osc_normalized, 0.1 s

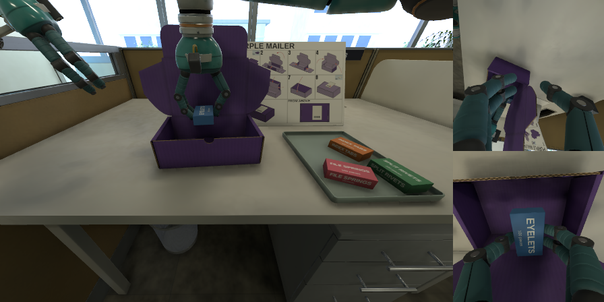R 559 55 108, 15 1 -99, -9 100 0, 41, tips 0 -29 145, 12 29 146, -12 29 146. L 551 286 172, 16 -41 -90, 87 49 -7, 38, tips 0 28 145, 12 -27 147, -12 -27 146. Base. Head 0 32. Camera 191 0 222, 85 0 -53, 0 -100 0

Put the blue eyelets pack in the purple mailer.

[-0.005, 0.042, -0.132, 0.000, 0.000, 0.000, 0.58, 0.000, 0.000, 0.000, 0.000, 0.000, 0.000, 0.000, 0.000, 0.000, 0.000, 0.000, 0.000, 0.000, 0.000, 0.000, 0.39, 0.000, 0.000, 0.000, 0.000, 0.000, 0.000, 0.000, 0.000, 0.000, 0.000, 0.000, 0.000, 0.000, 0.000]
